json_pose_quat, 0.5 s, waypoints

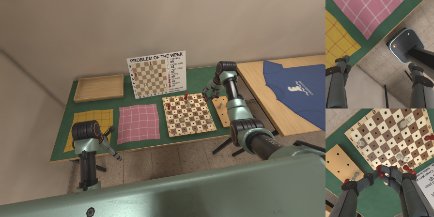R 577 -369 173, 3 6 -100, 52 85 7, 2, tips 0 -10 144, 12 11 146, -12 8 146. L 346 232 158, 0 0 -100, -72 -70 0, 126, tips 0 75 145, 12 -74 147, -12 -74 147. Base. Head -9 57. Camera 123 -11 829, 53 -8 -84, -15 -99 0
{"right": {"position": [0.577, -0.369, 0.173], "rotation": [0.008, 0.269, 0.963, 0.033], "gripper": 0.002, "thumb": [0.000, -0.010, 0.144], "index": [0.012, 0.011, 0.146], "middle": [-0.012, 0.008, 0.146]}, "left": {"position": [0.346, 0.232, 0.158], "rotation": [0.000, -0.921, 0.389, 0.002], "gripper": 0.126, "thumb": [0.000, 0.075, 0.145], "index": [0.012, -0.074, 0.147], "middle": [-0.012, -0.074, 0.147]}, "base": [0.000, 0.000, 0.000], "head": [-0.149, 0.999]}

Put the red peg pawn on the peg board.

{"right": {"position": [0.591, -0.347, 0.172], "rotation": [0.010, 0.257, 0.966, 0.034], "gripper": 0.000, "thumb": [0.000, -0.001, 0.140], "index": [0.012, 0.002, 0.143], "middle": [-0.012, 0.001, 0.143]}}
